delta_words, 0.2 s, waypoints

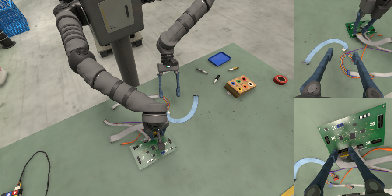R -8 662 232, 1 100 5, -94 2 -34, 36. L 66 589 413, 4 74 -67, -100 0 -5, 70. Camera 692, -7 83 56, 100 9 0

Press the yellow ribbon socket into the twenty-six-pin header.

R right 3 up 1 near 5 tipaway 0 close 5 L right 0
